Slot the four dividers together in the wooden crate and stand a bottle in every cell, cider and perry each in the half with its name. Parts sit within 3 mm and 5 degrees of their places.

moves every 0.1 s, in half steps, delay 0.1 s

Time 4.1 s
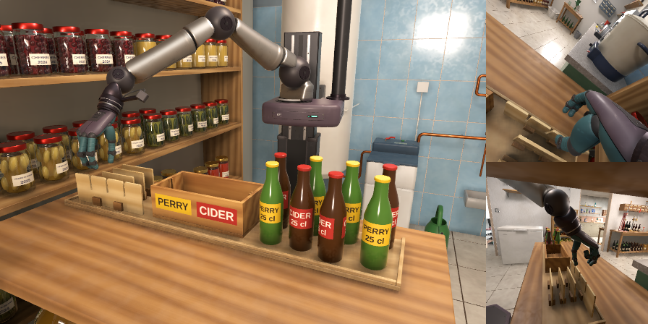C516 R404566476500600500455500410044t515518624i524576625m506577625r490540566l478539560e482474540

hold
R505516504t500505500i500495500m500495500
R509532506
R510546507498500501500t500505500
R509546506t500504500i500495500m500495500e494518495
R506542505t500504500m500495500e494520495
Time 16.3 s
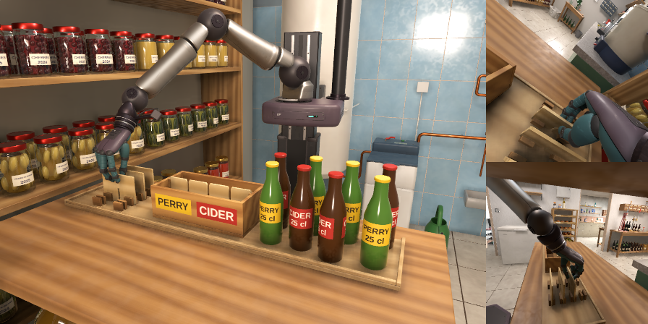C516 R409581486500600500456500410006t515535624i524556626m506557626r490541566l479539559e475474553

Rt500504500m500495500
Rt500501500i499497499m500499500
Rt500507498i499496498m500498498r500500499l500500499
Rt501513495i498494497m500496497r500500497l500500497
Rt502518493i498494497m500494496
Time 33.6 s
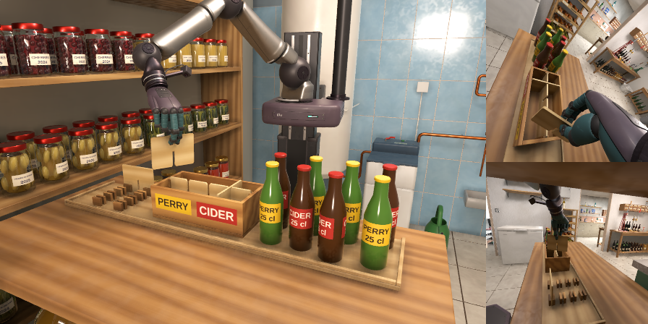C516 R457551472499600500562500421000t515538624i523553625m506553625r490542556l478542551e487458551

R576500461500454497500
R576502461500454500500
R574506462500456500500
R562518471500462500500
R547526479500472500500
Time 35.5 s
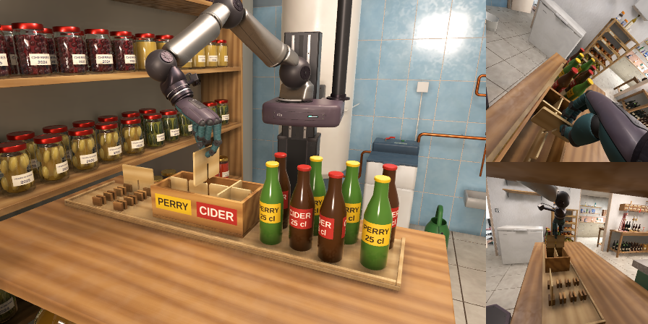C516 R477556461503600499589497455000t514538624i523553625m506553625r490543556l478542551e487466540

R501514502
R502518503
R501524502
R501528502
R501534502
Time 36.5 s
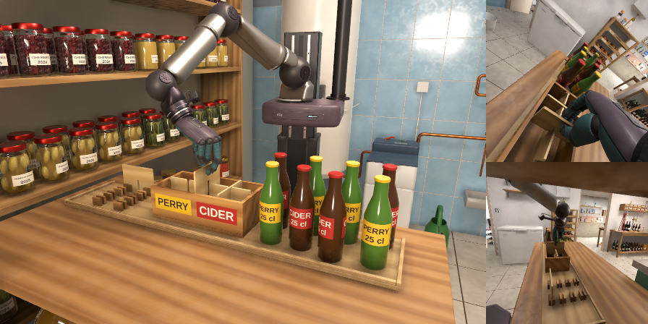C516 R477569461503600499589497455000t514538623i523553625m506553625r490543556l478542551e484473538

R501522502
hold
hold
hold
hold
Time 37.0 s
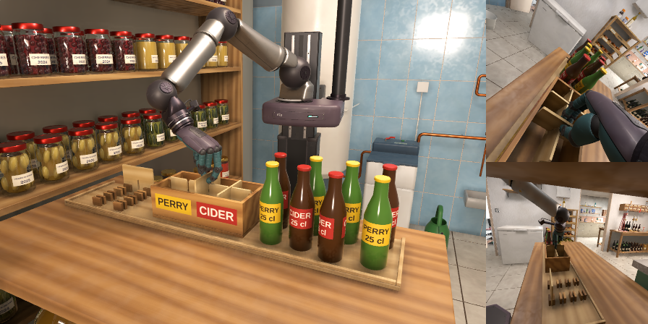C516 R477573461503600499589497454000t514538623i523553625m506553625r490543556l478542551e483475537

R500496503t500507498i500496499m500497499
R500492503t500501500i500499500m500499500
R500482503t500498500i500502500m500502500
R501470502t500496500i500504500m500504500
R506458501t500490500i501512499m500512499r500499502l500499501
R512456499i500512500r500499504l501498505
R520466493t501495500i500509500m500508500l500499503
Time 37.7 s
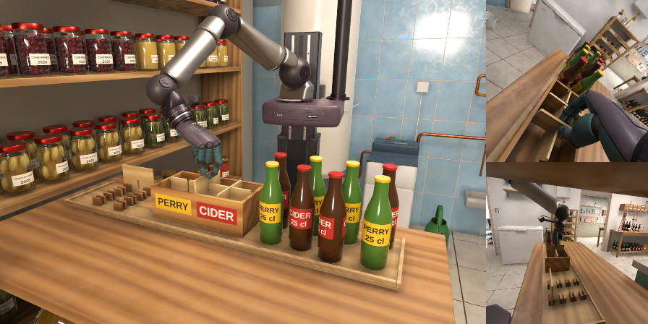C516 R477566461503600499589497454019t514529624i524563625m506563625r490542558l478541552e484471539

R525482490i499503500r500499506l501498506
R522496489
R515506494r500499505
R509512499l501500502
R506518501
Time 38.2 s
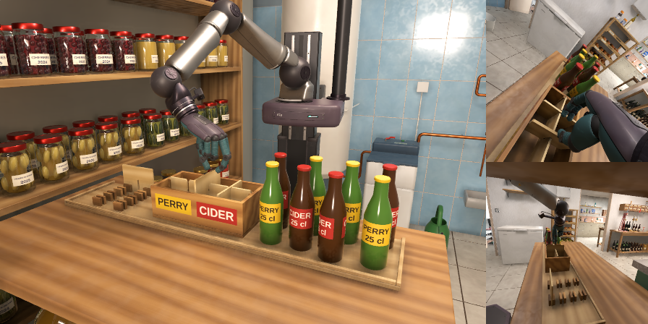C516 R481565459503600499589497454023t515528624i523566625m506566625r490540565l479539558e486470538

R501524502r500500501
R501528502
R500534503t499499501e498518487
R501534502
R501530502t499498501
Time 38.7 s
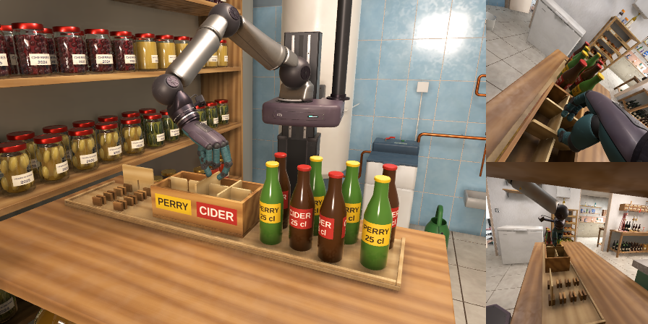C516 R481571459503600499589497455022t516529624i523566625m506566625r490540566l479539559e485473536

R500526500
hold
R500514503t499497501
hold
Rt498496501
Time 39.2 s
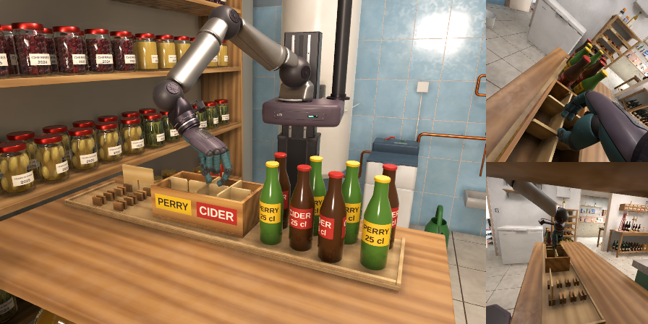C516 R481573459502600499589498454021t516530624i523566625m506566625r490540566l479539559e485474535

hold
R502510503t497495501
R501488504t497494501
R497462507499502498500
R485448513499510498500t498495501
R473448524499520498500t501501500
R457468536500532500500t501503499
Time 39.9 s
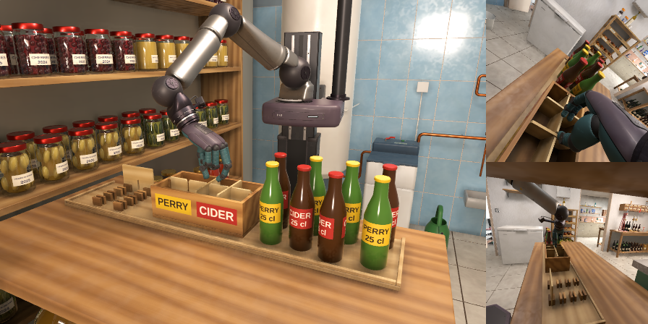C516 R480567460503600499588497452027t513524625i523566625m506566625r490540566l479539559e486469539

R444486542500540500500
R437498547501546502500
R434502549500546500500t501501500
R434502549500548500500
R434502549500546500500
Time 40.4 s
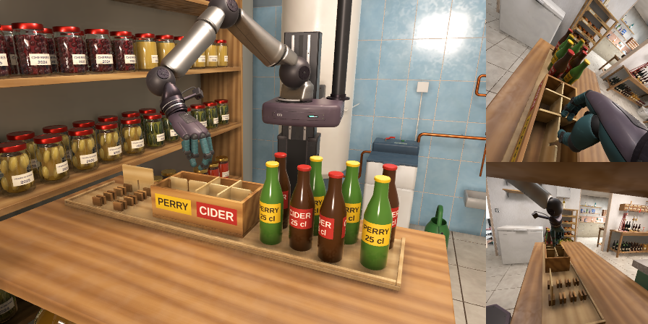C516 R467565469502600499569497427023t515528624i523566625m506566625r490540566l479539559e483463549

R436502548501546502500
R436502548501546502500
R436502548501548502500
R434502549501548502500
R434502549501548502500
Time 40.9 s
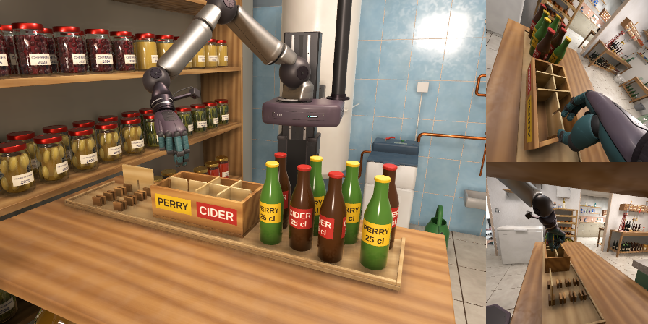C516 R453566479501600499539498408023t515528624i523566625m506566625r490540566l479539559e482460558

R437504549500546500500
R436502548500546500500
R436502548500546500500
R436502548501546502500
R436504548501546502500
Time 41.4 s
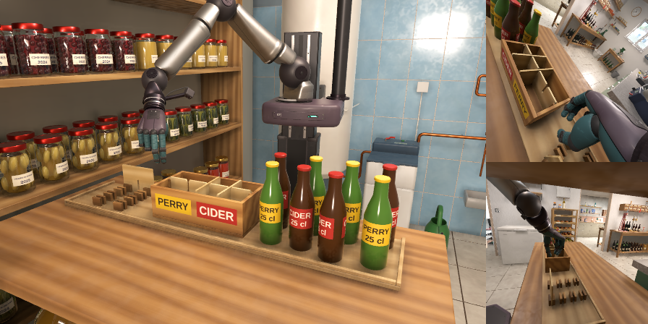C516 R437567491501600499501499400023t515528624i523566625m506566625r490540566l479539559e482458564

R437504547501546502500e503494505
R436506548501546502500
R437510547501546502500
R441516544501546502500
R453528538501536502500
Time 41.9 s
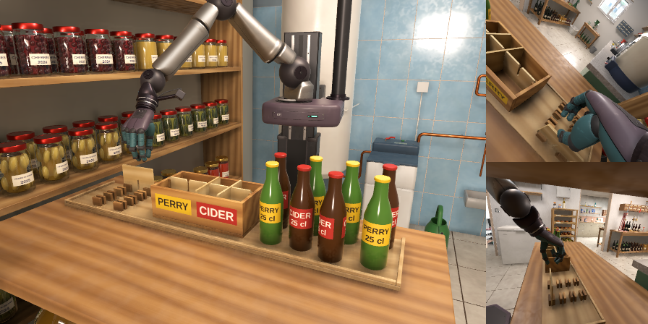C516 R424569500500600499470499405023t515528624i523566625m506566625r490540566l479539559e482457565

R467534526500526500500
R483528514
hold
hold
hold
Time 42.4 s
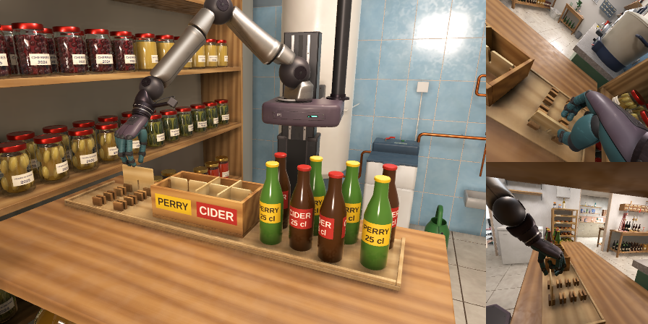C516 R418574504500600499456500410023t515528624i523566625m506566625r490540566l479539559e479460565

hold
hold
hold
R506498501
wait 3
R503510500t500504500i501496500m500496500
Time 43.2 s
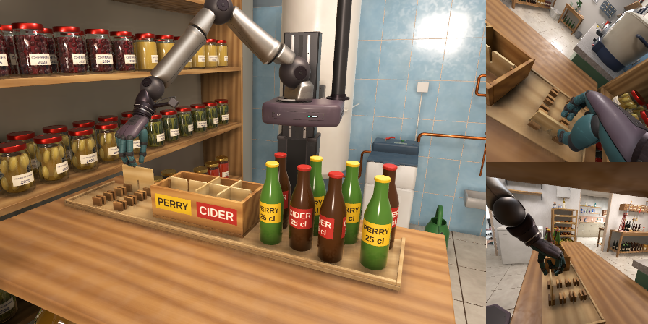C516 R418574504500600500456500410023t515528624i523566625m506566625r490540566l479539559e479460565

R503522500
R503534500t500504500i500496500m500495500
R501536502t500504500i500496500m500495500
R501526502i500496500m500495500
Rt500504500i500496500m500495500
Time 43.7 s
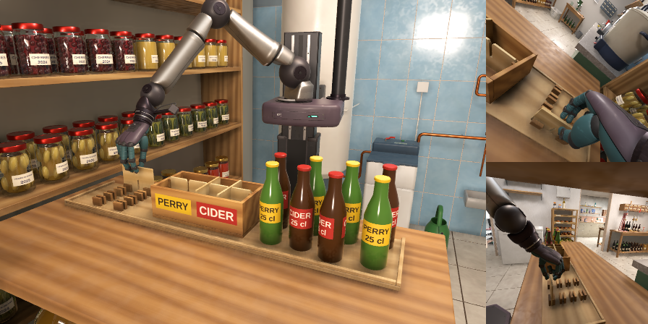C516 R418580504500600500456500410011t515534624i524560625m506559625r490540566l479539559e476464566

R503502500t500504500i500495500m500495500
Rt500504500i500496500m500495500
Rt500504500i500495500m500495500
Rt500499500i500495500m501500500
Rt500502499i500499500m500499499
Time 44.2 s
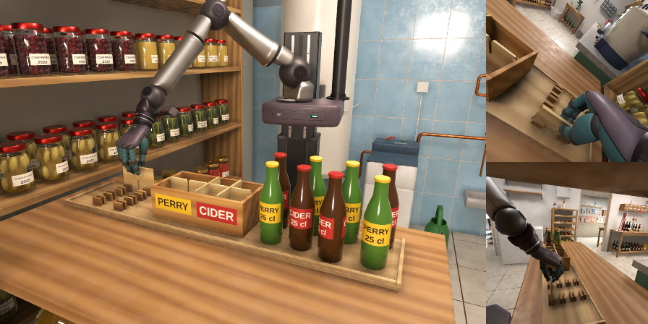C516 R418581504500600499456500410003t515536625i524554626m506554626r490540566l479539559e476465566

Rt500508498i499498499m500497498r500500499
Rt501515495i498496498m499494497r500500497l500500498
Rt502517494i498494497m499492496l501500497
Ri498493497r500500497
R501492502i498492497m500491496r500500497l501501497
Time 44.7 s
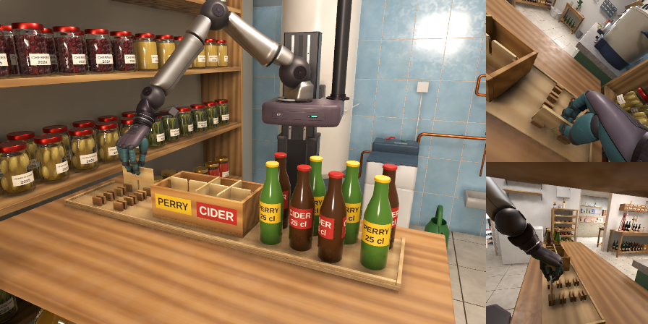C516 R418581504500600500456500410000t515539624i523554625m506554625r490540563l479539556e476465566

R501470502
R503440500t501514495r500500497l500500498
R503406500r500501497l500500498
R504386502
R504390502500490500500
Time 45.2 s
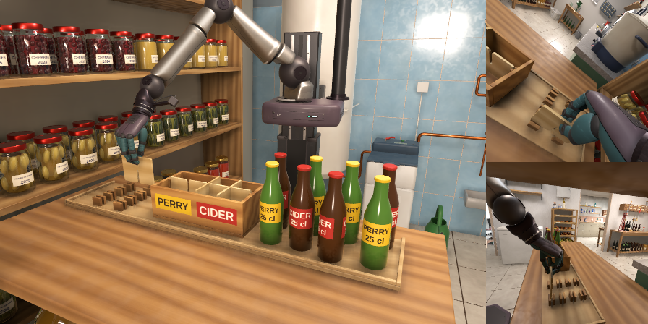C516 R418568504500600499456499410000t515539624i523554625m507553625r490541559l479540553e483456565

R504406502502480499500r500501498l500501498
R506426498502468499500
R511440492500460500500
R523456484500454500500i499493497r500501499l500501499e500498500
R533470477500452500500
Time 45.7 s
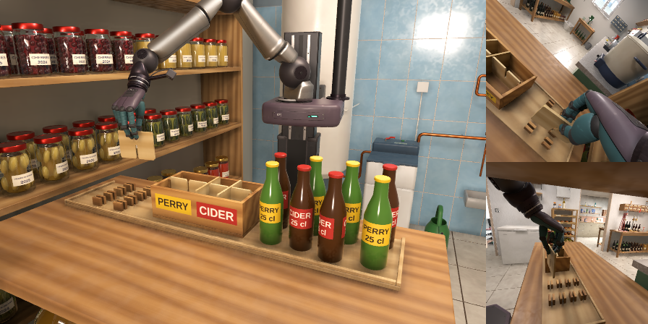C516 R420551503500600500478500402000t515539624i523554625m507553625r490542557l478541551e487451566

R544486469500452500500
R551494461500454500500
R554498459500454500500
R556498458500454500500
R559500458500454500500
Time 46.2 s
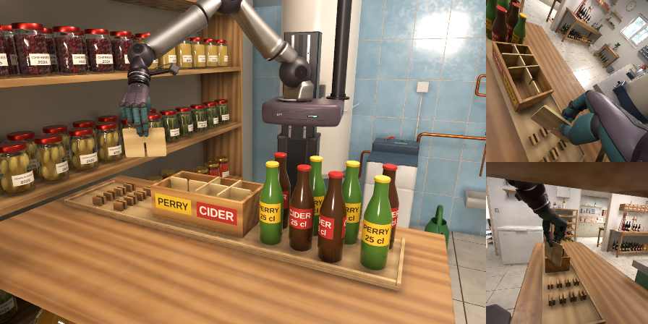C516 R430550494500600500513500401000t515539624i524554625m507553625r490543556l478542551e486453563

R557500460499454498500
R557500460500452500500
R556500458500452500500
R556500458500454500500
R558500457499454498500
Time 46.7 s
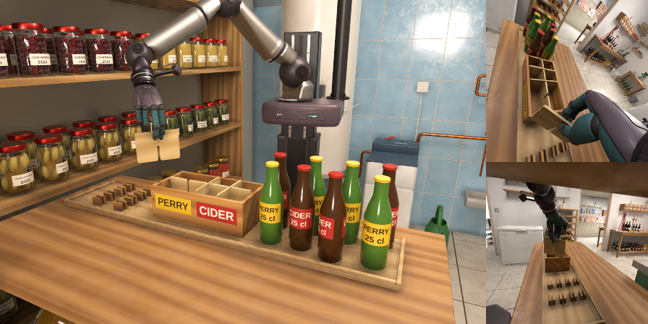C516 R442550485500600500547500412000t515539624i524554625m507553625r490543556l478542551e485457558

R556500458499454498500
R556500458500454500500
R556500458500454500500
R557500460500454500500
R557504460500454500500
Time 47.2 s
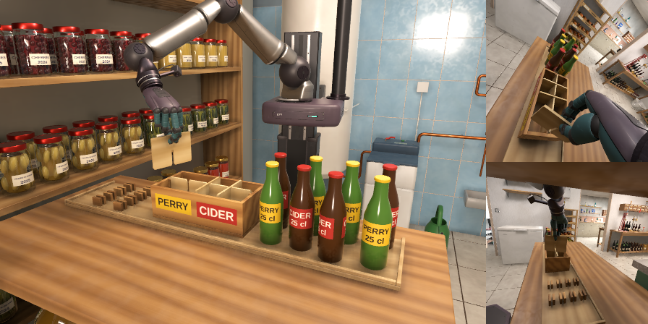C516 R455551475500600500577500436000t515539624i524554625m507553625r490543556l478542551e484462551

R554506459500454500500
R545518466500462500500
R534524476500472500500
R521522488500484500500
hold
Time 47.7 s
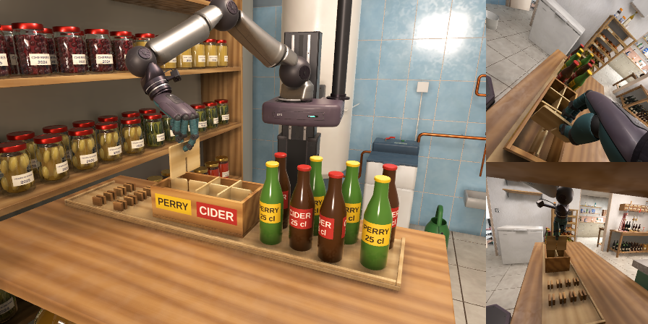C516 R463555468500600500589500455000t515539624i524554625m507553625r490543556l478542551e484468543

hold
hold
R501502502496498498500
R500506500492496496500
R500510500
R500512503496496498500
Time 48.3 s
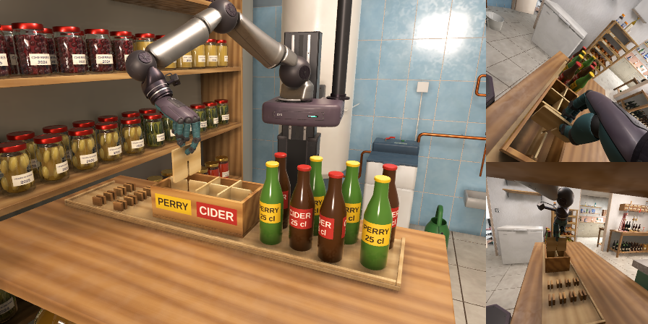C516 R463556468502600497590497458000t515539624i524554625m507553625r490543556l478542551e483469543

R501514502
R501518502
R501522502
R502528503
R502536503
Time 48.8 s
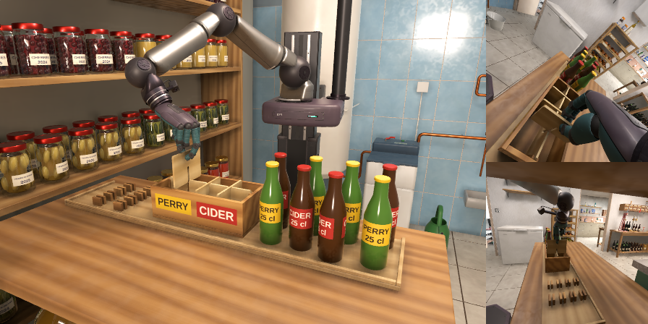C516 R463560468502600497591497459000t515539624i524554625m507553625r490543556l478542551e482472542

R501540502i499494498m498491495
R501544502
R501544502
R501542502
R501536502
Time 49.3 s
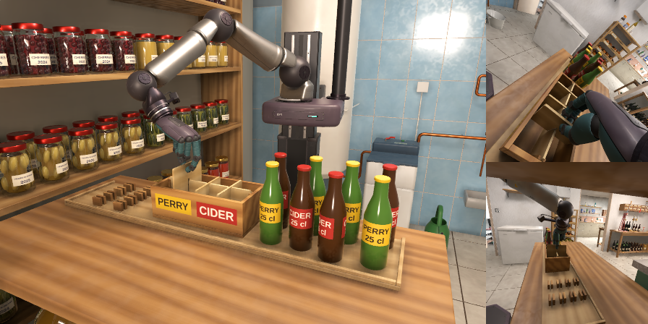C516 R463570468502600497591497459000t515539624i524554625m506553625r490543556l478542551e480476541

R501524502
hold
hold
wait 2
R503496500t500507498i499497499m500496498
R503492500t500501500i500499500m500499500
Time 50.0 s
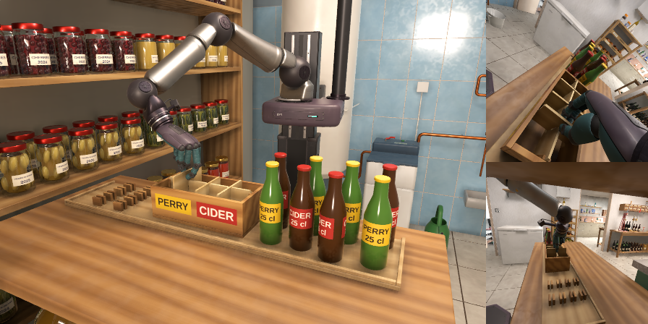C516 R463572468502600497591497459000t516538624i524554625m506553625r490543556l478542551e479478540

R503482500t500498500i500502500m500502500
R503470500t500496500i500504500m500504500
R506458501t500490499i501513500m500512499r500499502l500499501
R510456497t500490500i500511500m500511500r500499504l501497503
R518466495t500494500i500507500l501498505
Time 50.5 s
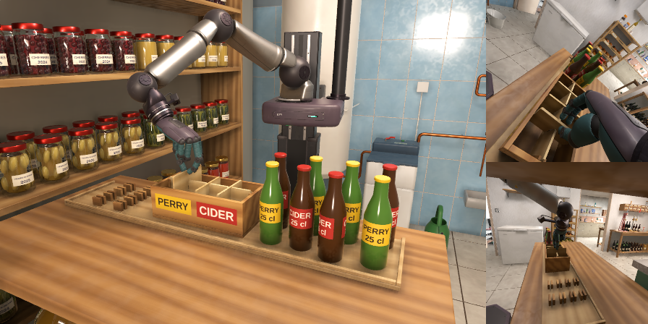C516 R464566468502600497591497458022t515528624i524566626m506564625r490542559l478539553e480474541

R523480491r500499506
R523496494
R517506496r500499505l500501503
R509512499r500500502
R504518499r500500502l500500502
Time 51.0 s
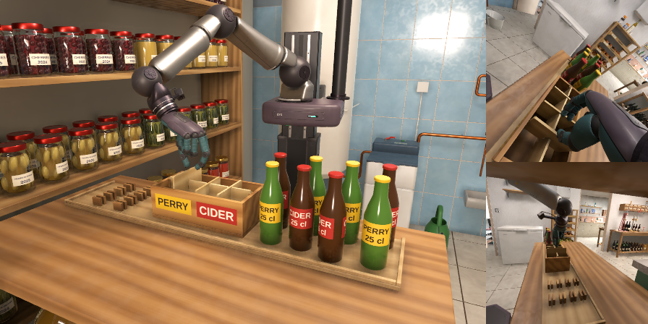C516 R467565466502600497591497459023t516528624i524566626m506566625r490540565l479540558e482473541

R503524500l500500501e502512489
R503528500
R503532500l500500501
R501534502t500501500
R501532502
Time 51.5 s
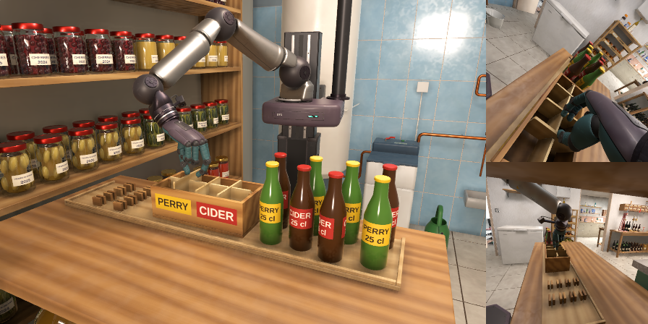C516 R467572466502600497591497458024t515527624i524566626m506566625r490541566l478540559e481476539

R502528503
hold
hold
hold
R504484499t500495500i500506500m500506500
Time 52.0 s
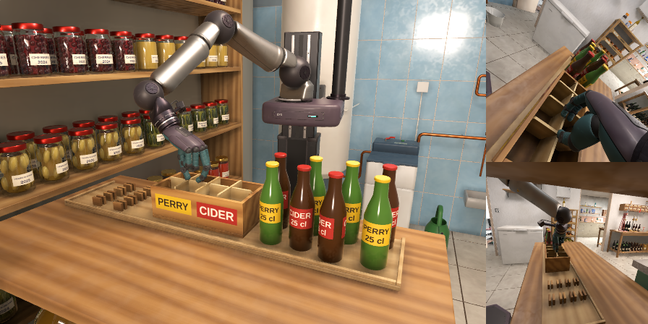C516 R467573466501600497591498458024t515527624i524566626m506566625r490541566l478540559e481477538

R509458496500502500500t499491500i500508500m500509500
R532432480500512500500t499490500
R555418464500522500500t500495500
R578420447502530499500t501499500
R587426439502534499500
